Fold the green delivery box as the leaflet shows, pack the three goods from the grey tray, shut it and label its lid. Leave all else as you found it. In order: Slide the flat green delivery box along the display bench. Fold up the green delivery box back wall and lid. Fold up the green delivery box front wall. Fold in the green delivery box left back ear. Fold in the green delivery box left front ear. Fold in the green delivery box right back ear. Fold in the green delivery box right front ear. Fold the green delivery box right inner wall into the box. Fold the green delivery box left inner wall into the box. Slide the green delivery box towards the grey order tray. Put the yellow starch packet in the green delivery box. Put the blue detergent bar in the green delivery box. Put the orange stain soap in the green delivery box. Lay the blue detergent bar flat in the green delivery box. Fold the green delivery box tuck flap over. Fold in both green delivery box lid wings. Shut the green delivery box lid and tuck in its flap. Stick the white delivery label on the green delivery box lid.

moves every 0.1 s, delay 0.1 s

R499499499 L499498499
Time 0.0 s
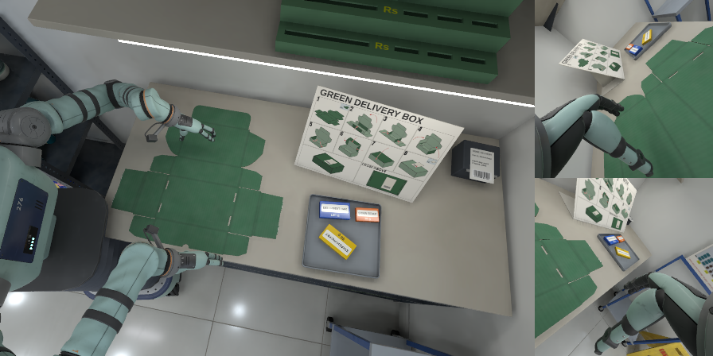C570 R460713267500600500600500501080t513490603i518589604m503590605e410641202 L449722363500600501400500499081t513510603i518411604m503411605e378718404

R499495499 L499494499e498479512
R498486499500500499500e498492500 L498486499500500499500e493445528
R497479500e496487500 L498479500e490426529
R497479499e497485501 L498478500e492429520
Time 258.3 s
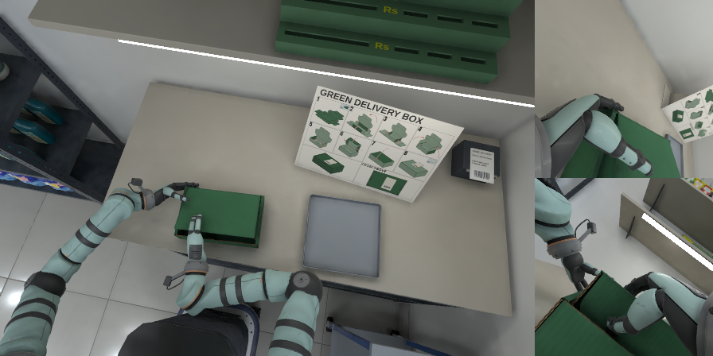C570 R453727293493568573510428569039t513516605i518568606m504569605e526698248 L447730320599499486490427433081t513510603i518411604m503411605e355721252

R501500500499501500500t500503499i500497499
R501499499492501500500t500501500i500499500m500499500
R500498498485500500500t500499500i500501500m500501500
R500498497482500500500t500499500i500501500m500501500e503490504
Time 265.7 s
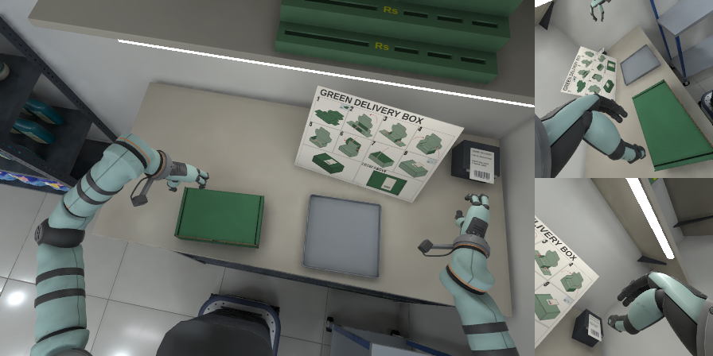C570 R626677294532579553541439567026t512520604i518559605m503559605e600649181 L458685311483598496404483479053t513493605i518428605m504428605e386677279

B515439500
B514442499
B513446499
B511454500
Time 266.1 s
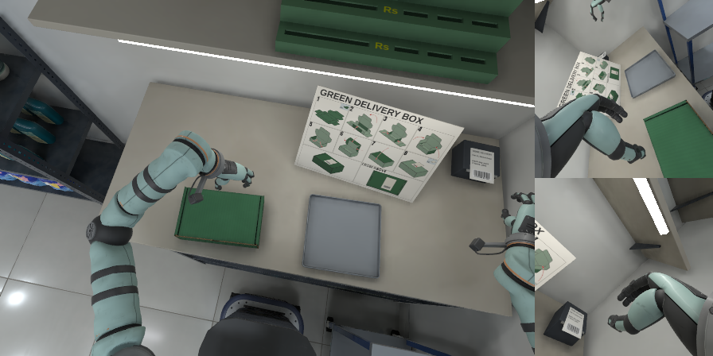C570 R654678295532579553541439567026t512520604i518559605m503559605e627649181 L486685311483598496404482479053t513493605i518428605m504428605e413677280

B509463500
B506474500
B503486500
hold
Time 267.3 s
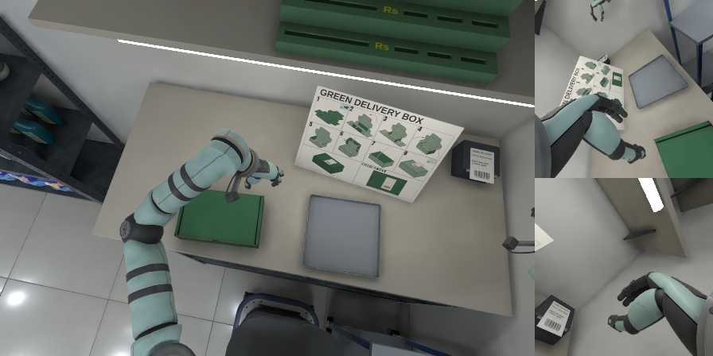C570 R669678295532579553541439567026t512520604i518559605m503559605e645649182 L501685312483598496404482479053t513493605i518428605m504428605e432677281

hold
R499501499 L500500499e500498501
R500507500e501510503 L500506500e493495501
R500514500e501516503 L499514500e488497502
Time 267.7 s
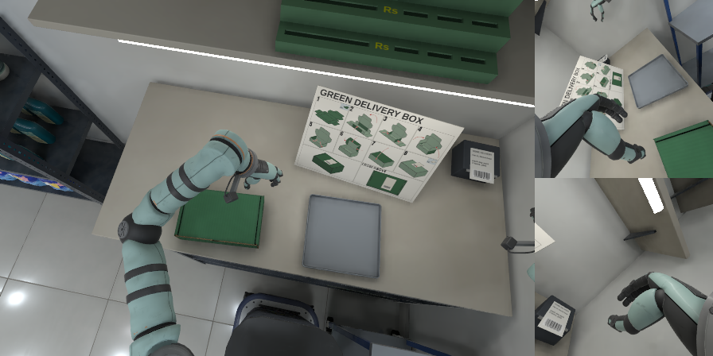C570 R668678295532579553541438567026t512520604i518559605m503559605e645649182 L501686312483598496404483479053t513493605i518428605m504428605e431677281

R499520500499500500500e500520503 L499521500e488504503
R498524500e500520503 L499525501499500500500e490509504
R499526500e500518504 L498526501e492512504
R499522499e499515504 L498522499e493514504
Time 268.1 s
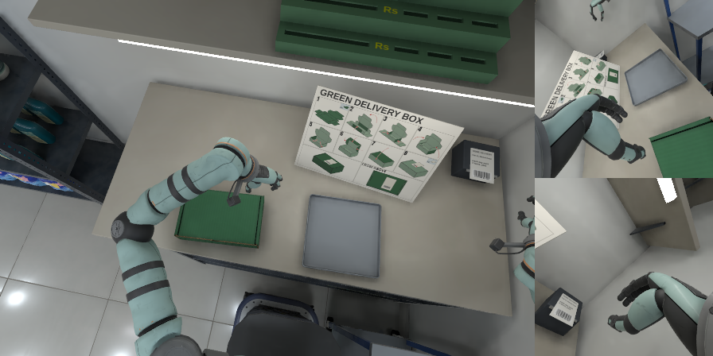C570 R668689296532580552541439568026t512520604i518559605m503559605e646657183 L501697313482598495404482479053t513493605i518428605m504428605e426678282

R499519498e498512504 L499520498e494515504
R498518498e497510504 L499518498e496515505
R499516499e496508505 L499517499e496514505
R499516499e495508505 L499517499e496514505
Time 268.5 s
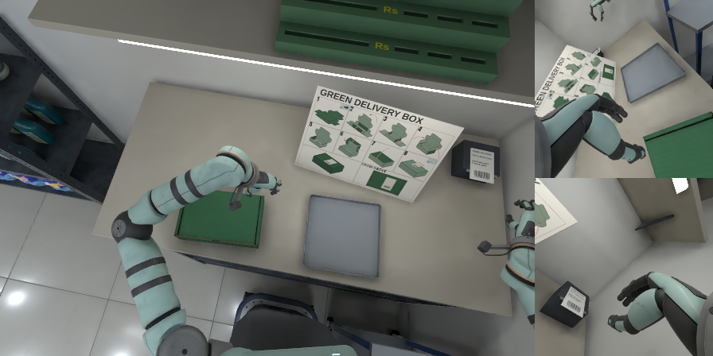C570 R668699296532579552541439568026t512520604i518559605m503559605e644661184 L501707312483598495404482479053t513493605i518428605m504428605e423684283

R498517498e495508504 L499517499e496515506
R499516497e494508504 L499516499e496515505
R499511497e493508503 L499512498e496512505
R499504497501500500500e494507501 L499505497501500499500e497507504
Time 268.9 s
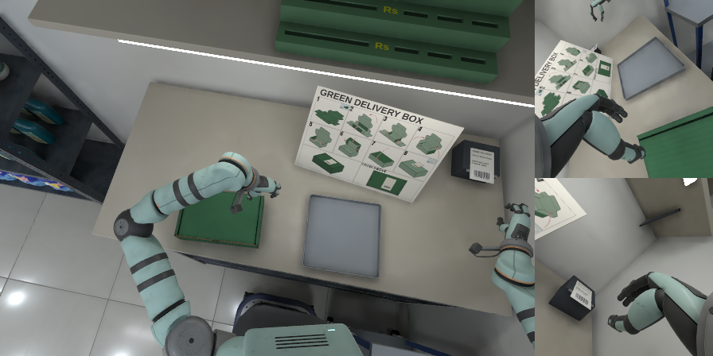C570 R668707296532579552541439568026t512520604i518559605m503559605e641664186 L501715312483598495404482479053t513493605i518428605m504428605e421690286

R499498497e497504500 L498498497e498501501
hold
R499498497
hold
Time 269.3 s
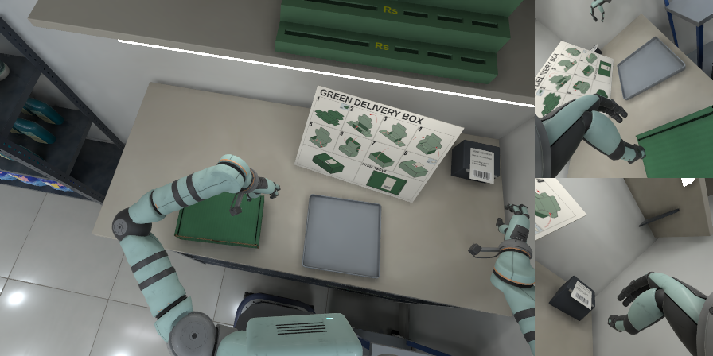C570 R668707295532579553541439567026t512520604i518559605m503559605e639664185 L500715312483599496404483479053t513493605i518428605m504428605e420691286

L500501500
R501506505503499497500
R505521517510496490500
R508534527517494485500
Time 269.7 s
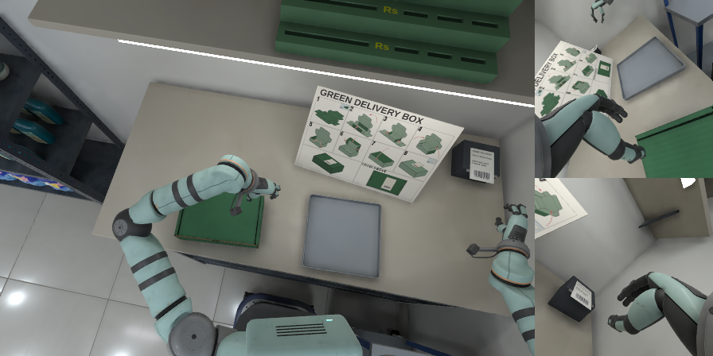C570 R669709297534576556538435565026t512520604i518559605m503559605e640666186 L500715312484599496404483479053t513493605i518428605m504428605e420691286

R507539532519492483500
R506538533517493485500
R507533533511496490500
R507525528506498495500
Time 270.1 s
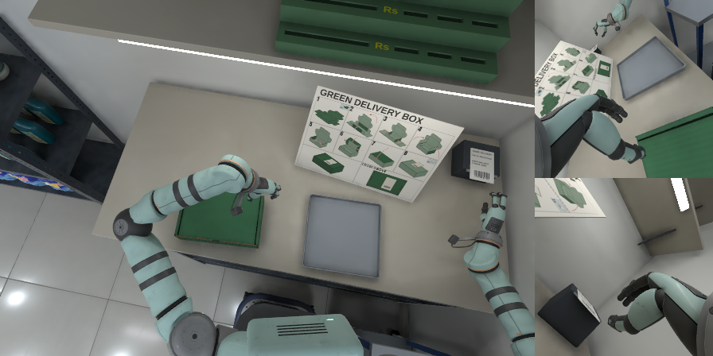C570 R673725312541551575516415550026t512520604i518559605m503559605e649690197 L501715312483599496404483479053t513493605i518428605m504428605e420691286

R504513517
R501504506501500499500
hold
hold
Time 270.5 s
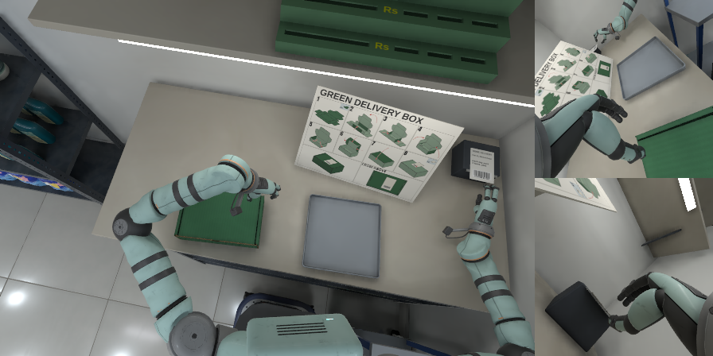C570 R675731319542547577512412547026t512520604i518559605m503559605e650703205 L501715312483599496404483479053t513493605i518428605m504428605e420691286

hold
R500499500
hold
R501500505
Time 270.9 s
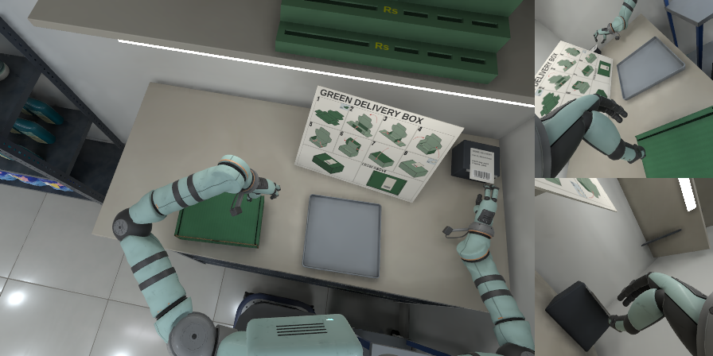C570 R675731319542547577512413547026t512520604i518559605m503559605e650704205 L501715312483599496404483479053t513493605i518428605m504428605e420691286

R505505518
R507509527
R506506526
R503501518
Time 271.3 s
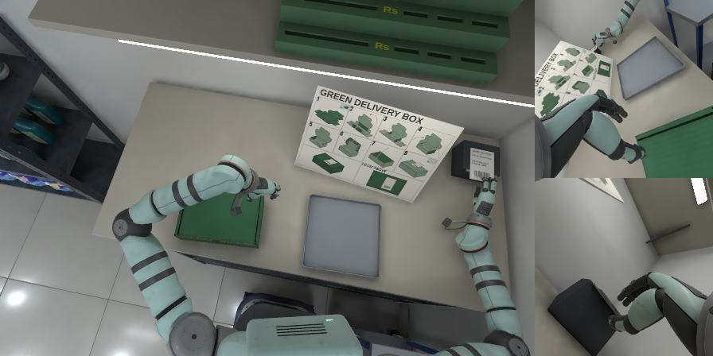C570 R678734328542547577512413547026t512520604i518559605m503559605e648710211 L501715312483599496404483479053t513493605i518428605m504428605e420691286

R500498507
hold
hold
hold
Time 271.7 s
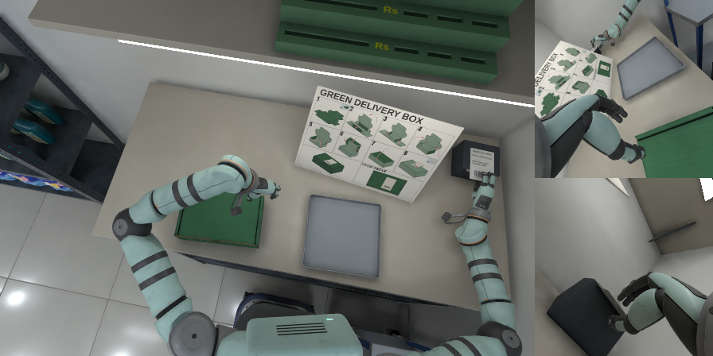C570 R679734331542547577512412547026t512520604i518559605m503559605e647713216 L501715312483599496404483479053t513493605i518428605m504428605e420691286

hold
hold
R500498499
R500498499
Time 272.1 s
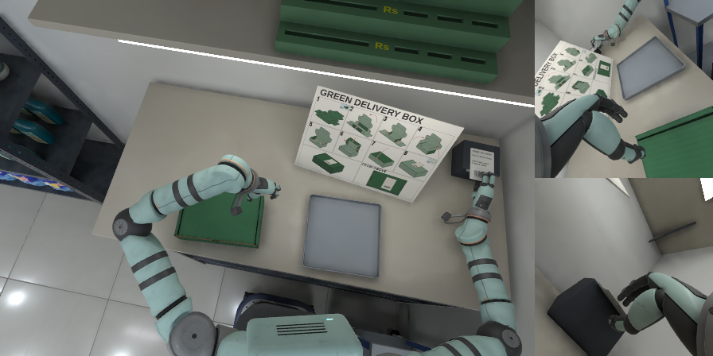C570 R679734331542547577512413547026t512520604i518559605m503559605e647713216 L501715312483599496404483479053t513493605i518428605m504428605e420691286

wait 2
Rt500504500i500495500m500496500
Rm500495500
Rt500504500i500495500m500495500
Rt500504500i500495500m500495500
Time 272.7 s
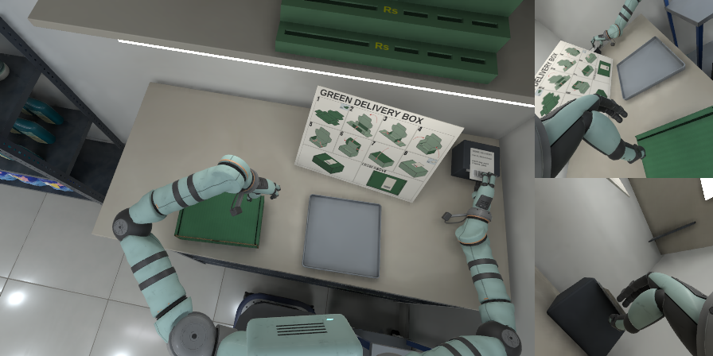C570 R679734331542547577512413547021t513522604i518556605m503556605e647713216 L501715312483599496404483479053t513493605i518428605m504428605e420691286

Ri500495500m500495500
Rt500503500i500494500m500495500
Rt500504500i500494500m500495500
Rt500504500i500499500m500495500
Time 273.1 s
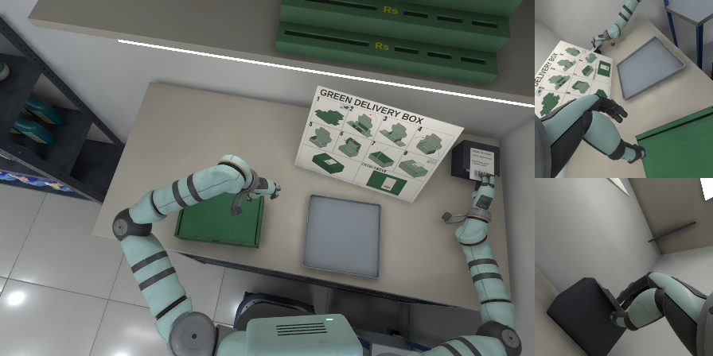C570 R679734331542547577512412547011t513526604i518550606m503550605e647713216 L501715312483599496404483479053t513493605i518428605m504428605e420691286

Rt500504500i500500499m500495500
Rt500504500m500499500
Rt500504500
Rt500504500m500500499
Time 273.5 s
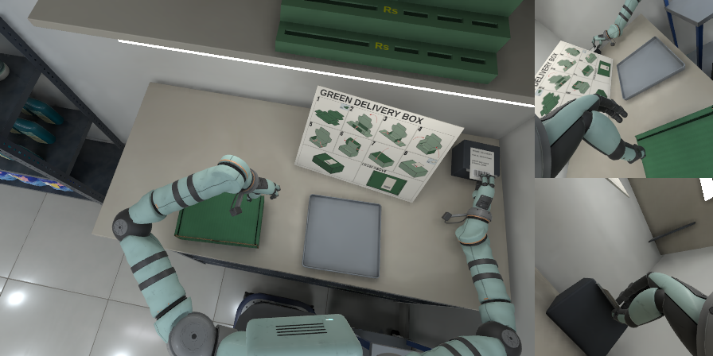C570 R679734331542547577512412547005t513531604i518549605m503547606e647713216 L500715312483599496404483479053t513493605i518428605m504428605e420691286

Rt500504500
Ri500499500m500497499
R499496498t500505498i500495499m500495499
R499491498m500495498
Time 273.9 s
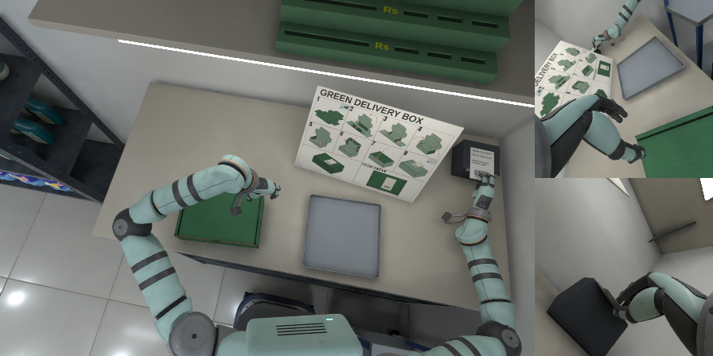C570 R679734331542547577512413547002t513535605i518550605m503548606e647713216 L501715312483599496404483479053t513493605i518428605m504428605e420691286

R498484496t500507497i500494498m501495498e502489500
R497477492t500507497m501495498
R497468489t501508497i499496498
R496456488t501509497i499496499m500495498
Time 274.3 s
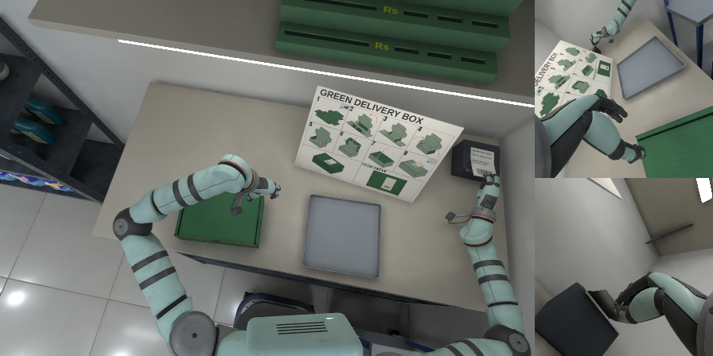C570 R679727329542547577512413547000t513537603i518546605m504545605e648708214 L501715312483599496404483479053t513493605i518428605m504428605e420691286

R494453483t501509496i499494498
R492463471t501510496
R486475463t501511496i500492497m500495498
R476484462t501512495
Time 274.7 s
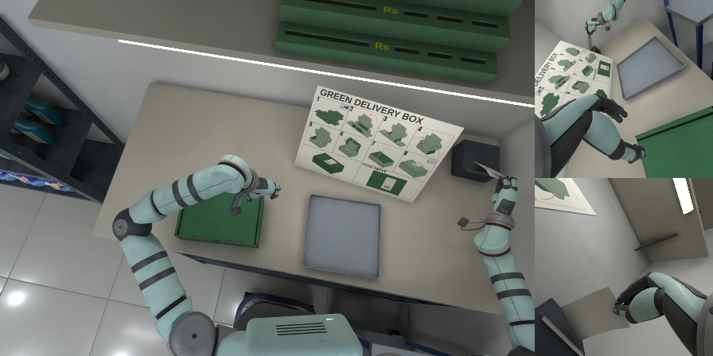C570 R676710319542547577512412547000t513537603i517547605m504545605e649695204 L501715312483599496404483479053t513493605i518428605m504428605e420691286

R468492464
R465494465t501514494i499490496m500494497
R464495466t501515493
R464495466t502516492i499489495m501493496
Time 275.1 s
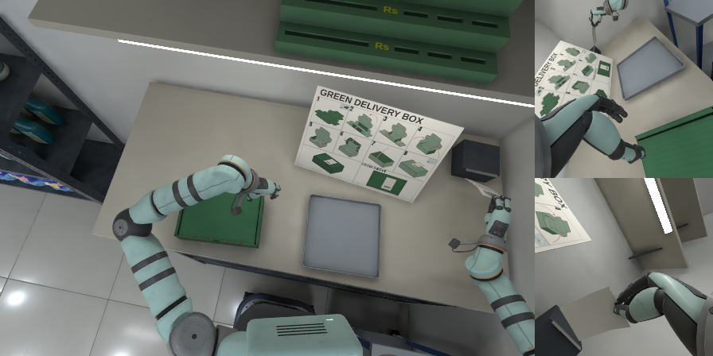C570 R662707304542547577512412547000t513537603i518546605m503545605e646679192 L501715312483599496404483479053t513493605i518428605m504428605e420691286

R470496470e490480486
R483497483t502518491i499488494m501493496
hold
Rt502520490i500487494m500492496
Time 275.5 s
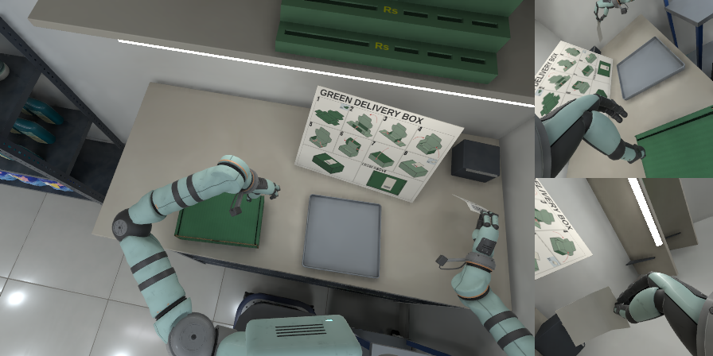C570 R652706294542547577512412547000t513538603i517546604m504544605e642669185 L500715312483599496404483479053t513493605i518428605m504428605e420691286

hold
Rt502521489i499486494
Rt502522488m501491495
Rt502523488i498485493m501490495
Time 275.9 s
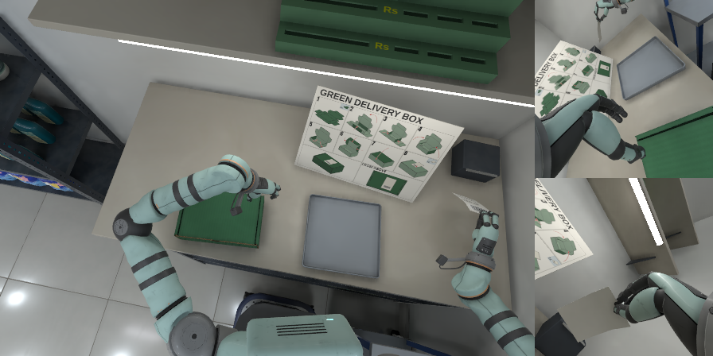C570 R653706295542547577512413547000t513538603i516546604m503544605e642669185 L501715312483599496404483479053t513493605i518428605m504428605e420691286

R499498498t504523488i502483492
Rt503524487i502482491m501491495
hold
Rt501525485i498481490m501490494
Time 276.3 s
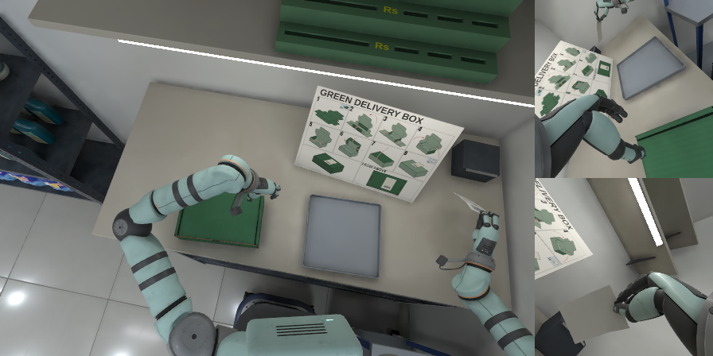C570 R652706294542547577512413547000t515539603i519546605m503544605e642669185 L501715312483599496404483479053t513493605i518428605m504428605e420691286

hold
Rt501527484i498480490m502489494 B498504500
Rt502527483i499479488m503490494 B493513500
B488523500
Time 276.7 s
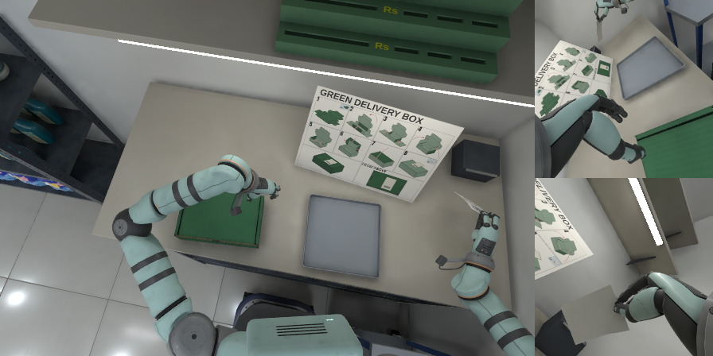C570 R652707294542548577513413547000t514539603i517547605m501543605e641669185 L500715312483598496404482479053t513493605i518428605m504428605e419691286

Rt502529482i499477488m503490494 B483533500
B479542499
Rt502530480i499476486m502488493 B475549499
B472553500
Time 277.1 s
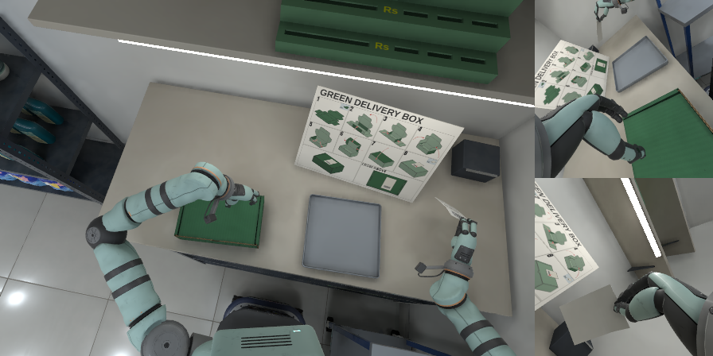C570 R634706289542547577512412547000t515539603i518546605m503543605e626669181 L482715307483599496404483479053t513493605i518428605m504428605e404691282

B470556500
B470557499
B471556499
B473554500
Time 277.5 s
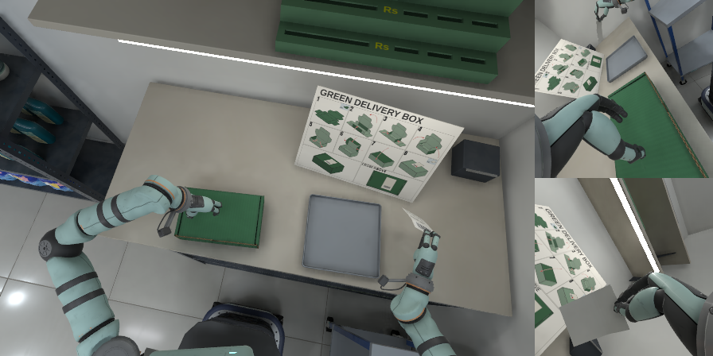C570 R608706281542547577512412547000t514539603i517546605m502543605e600669173 L456715299483599496404483480053t513493605i518428605m504428605e379691275

B475549500
B479541500
B483533500
Rt501530480i499475485 B488523500
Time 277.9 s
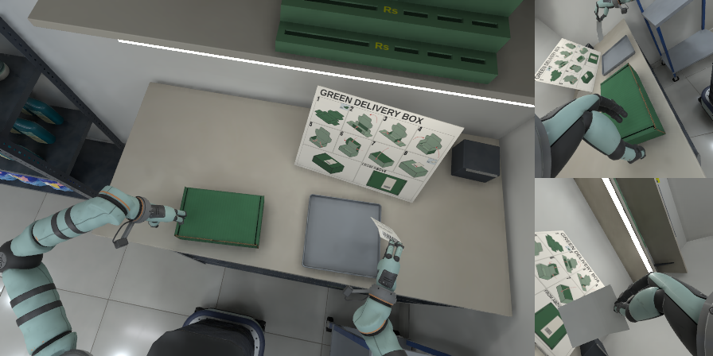C570 R585705275543547577512412547000t514539603i517546605m502543605e577669167 L433715293484599496404483480053t513493605i518428605m504428605e356691268

B493513499
hold
hold
hold
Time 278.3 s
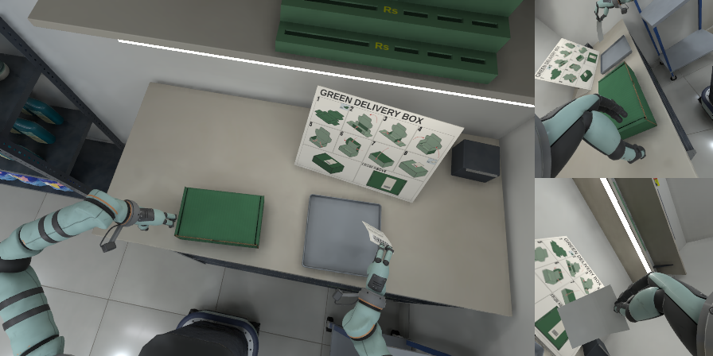C570 R580706273543547577512413547000t514539603i517546605m502543605e570670165 L429715292484599496404483480053t513493605i518428605m504428605e349691267

hold
hold
Rt500530480m503488492
hold
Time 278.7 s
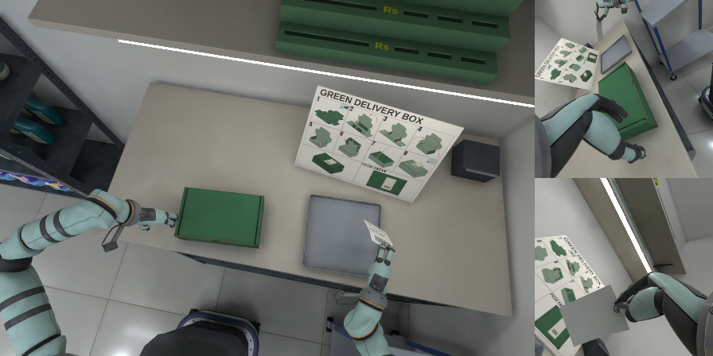C570 R581706273543547577512412547000t514539603i517546605m502543605e570669164 L429715292483599496404483480053t513493605i518428605m504428605e348691266

hold
R477498509500497498500 L504498506
R453496519501495495500 L508497512
R445496524501494494500 L509498514
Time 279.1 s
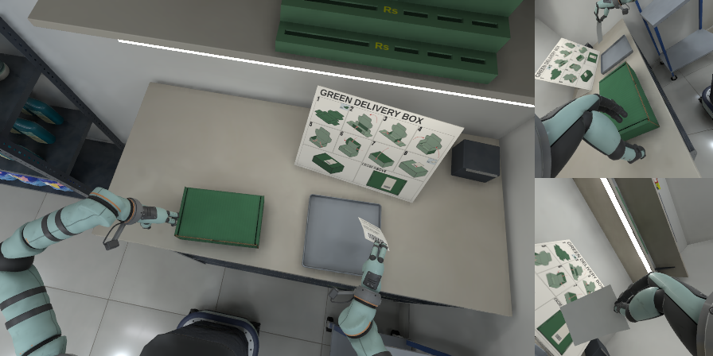C570 R574706276541546578509412547000t514539603i517546605m502543605e571671166 L430715293483599496404483480053t513493605i518428605m504428605e350691267

R445496524501494495500 L509498514
R444495523501493495500 L509497514
R444495522501493494500t499530481 L509497513501499500500
R445495522501493494500e498539548 L509497513
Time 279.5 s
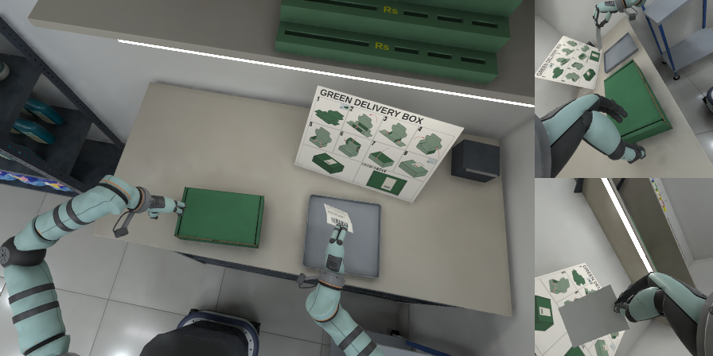C570 R550705288538542582498411546000t514539603i517546605m502543605e577688179 L435714300483598495404483480053t513493605i518428605m504428605e356691270

R445496521501493495500e492534550 L509497514
R442498514500494495500e488532548 L509497514
R440501505500495496500e483531547 L508498512
R440502500501495496500e478529546 L505498507
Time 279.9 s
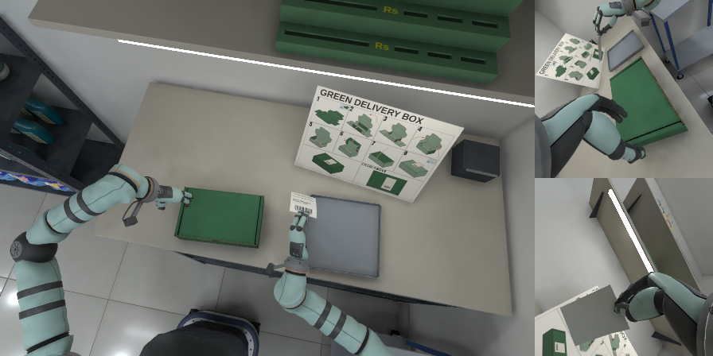C570 R525704296534539585487412546000t514539603i517546605m502543605e574704199 L439714307483598496404482479053t513493605i518428605m504428605e362691273

R440502499501495496500e473528545
R440502499501495497500t498530480m502488493e468526544
R440503499501495497500e463523543
R440503499500495496500e459520540
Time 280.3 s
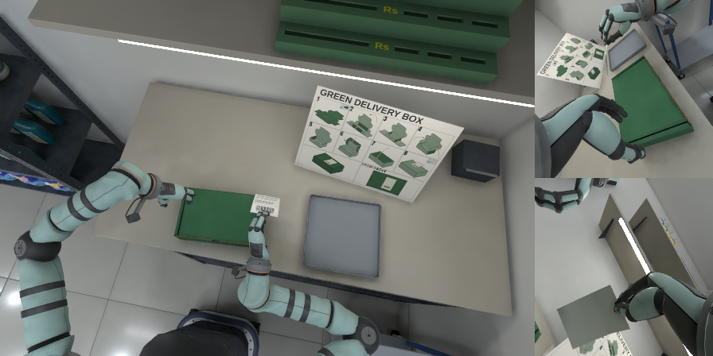C570 R499706296530537588479412544000t514539603i517546605m503543605e563716219 L440714308483598496404483479053t513493605i518428605m504428605e365691274

R441503499500496496500e456517536
R444504499e453516531
R450505499e455516524
R467503498500499500500
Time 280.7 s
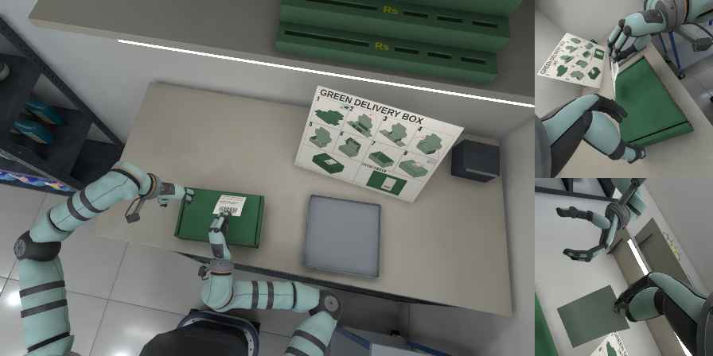C570 R474708296529535589474413543000t513539603i517546605m503543605e543725236 L440714308483598496404483479053t513493605i518428605m504428605e365691274

R485501498
R496500499
hold
hold
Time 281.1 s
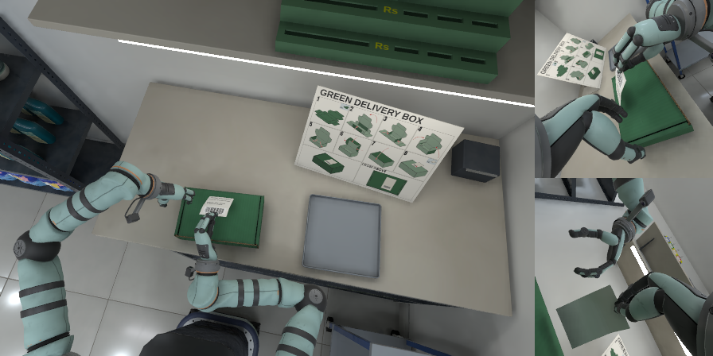C570 R467709296528535589474413543000t513539603i517546605m503543605e534728240 L440714308483598496404483479053t513493605i518428605m504428605e365691274

hold
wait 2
R501498499 L501498498
R502499499t498529481i499475484 L502498498
hold
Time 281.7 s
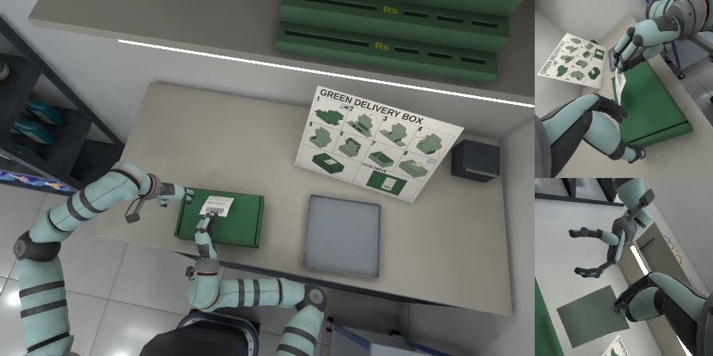C570 R467709297528535589474413542000t513539603i517546605m503543605e534728240 L440714308483599496404483479053t513493605i518428605m504428605e365691274

hold
hold
R501508499500499500500
R501518498
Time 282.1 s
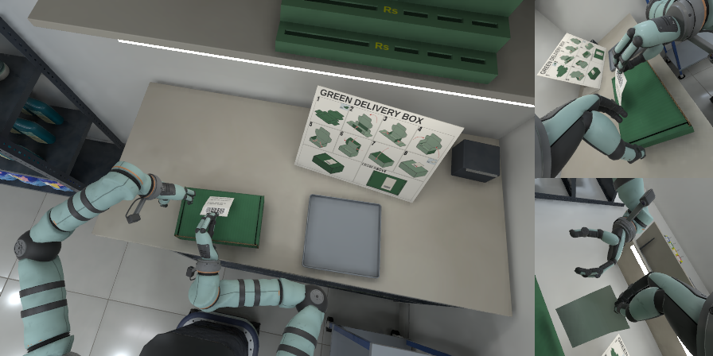C570 R468710297528535589474413542000t513539603i517546605m503543605e535728240 L441714308483599496404483479053t513493605i518428605m504428605e365691274

R500519494
R499517490e502508496
R499516488
R499517488 L502500499
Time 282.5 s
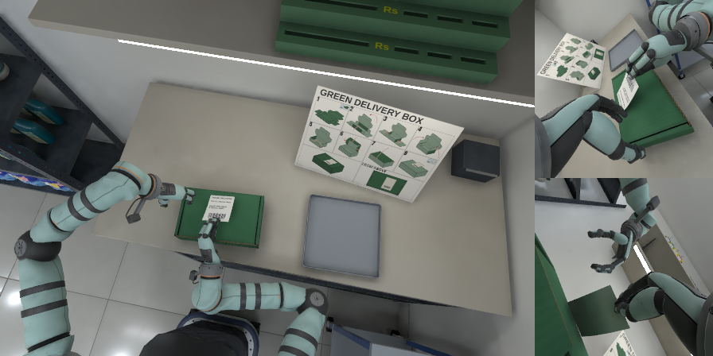C570 R468718294527535590473413542000t513539603i517546605m503543605e536732237 L441714308483598496404483479053t513493605i518428605m504428605e365691274

R499516490 L515505499
R499514492 L528512500
R500512495 L534515500
R501510496 L535516499501499500500
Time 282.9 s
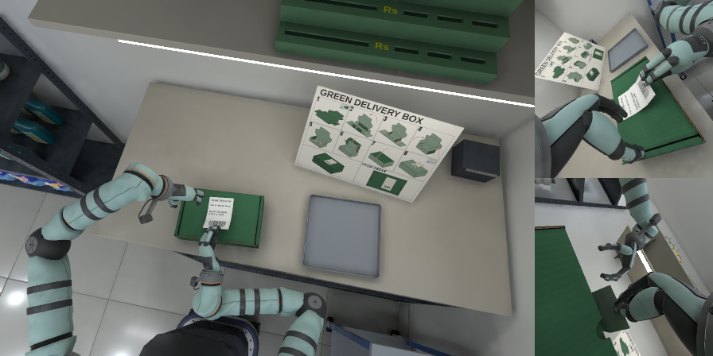C570 R467726290527535590473413542000t513539603i517546605m503543605e536737234 L449718308483598496404483479053t513493605i518428605m504428605e370693275

R500505497 L532518497
Rt497529481m501487492 L528520495
L516521495500500500500
L505517497
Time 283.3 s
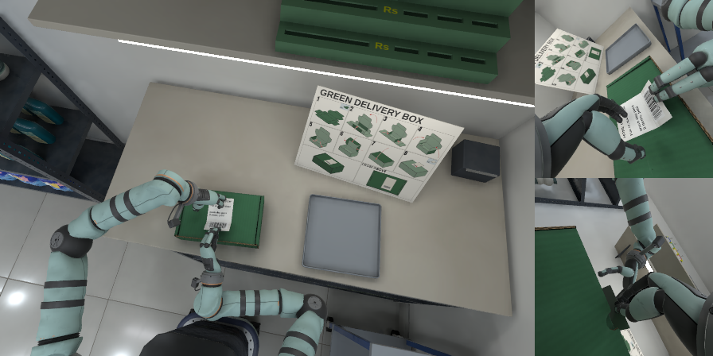C570 R467728290527535590473413542000t513539603i517546605m504543605e536739233 L462727307483598496404482478053t513493605i518428605m504428605e381697277

L500509499
hold
Lm500498501
hold
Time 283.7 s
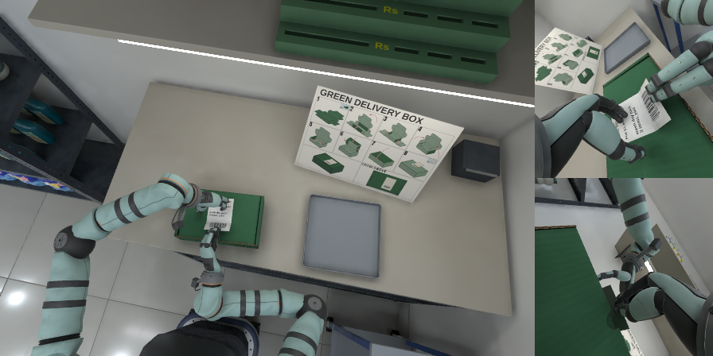C570 R467728290527535589473413542000t513539603i517546605m505543605e536739233 L462730307484599496404483478052t513493605i518429605m504429605e381700277

Rt497523487i499480489m500491494
Rt498508496i500493497m500497498 Li500498500m500497501
Rt500499500i500501500m499500500
Rt500499500m499501500
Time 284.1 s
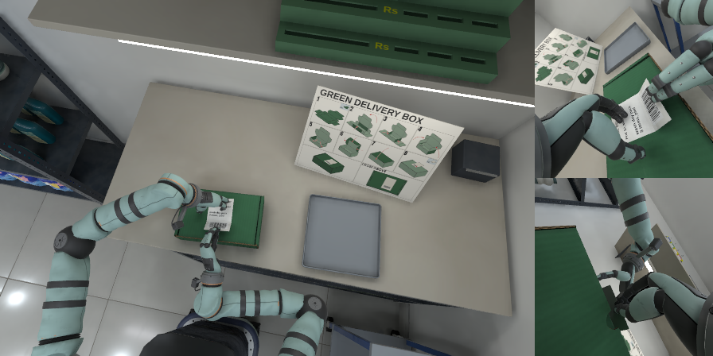C570 R467728290527535589473413542000t514537603i517546605m506544605e536739233 L462730307484599496404484478052t513494605i518429605m504430605e381700277

Rt500499500i500502500m500502500 Li500497500m499496501
Rt500499500i500502500m500503500
Rt499494500i500506500m500507500
Rt499491500m499506500 Lm499496501
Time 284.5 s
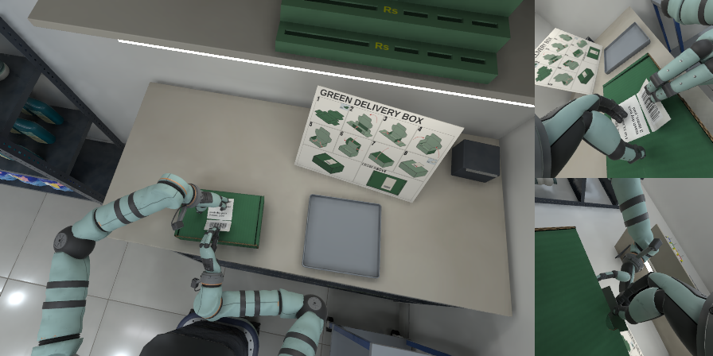C570 R467728290527535590473413542000t514535604i517549605m505547605e536739233 L462730307484599497404484478052t513494605i518429605m503429605e381700277

Rt499490500i500503500
Rt498491500i500500501m499502500 Lm500495502
R501499499t498493501
R501501498t497494501
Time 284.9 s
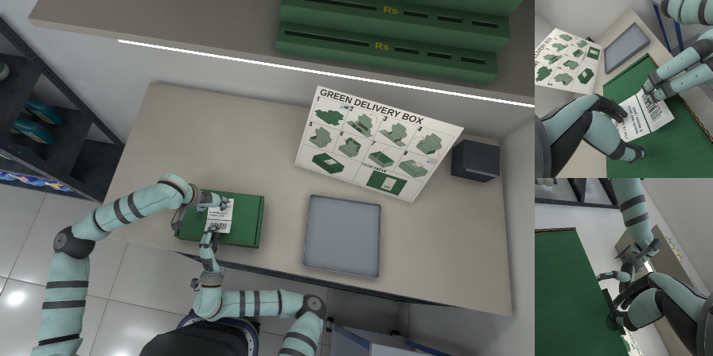C570 R467728289527535590473413542014t515526604i517553605m504552605e536739233 L462730307484599497404484478053t513494605i518428605m503429605e381700277

R501502496
R501501494t496497501 Li500501500m499495501
R500501492t496498501e501500499
R499500490t495497501 Lm499494501
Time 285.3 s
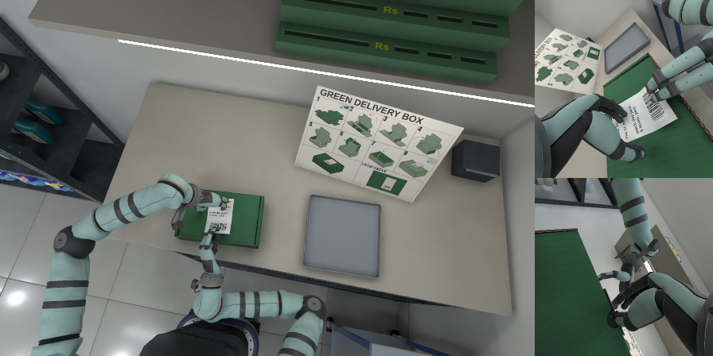C570 R467729288527535590473413542014t514526604i517552606m504552605e536740233 L462730307484599497404484478053t513494605i518427605m504429605e381700277

R499499489 Li500501500
R499498488t498498500
R499497487t499499500 L499502499i500502500
R499497485t500499500 L499497497
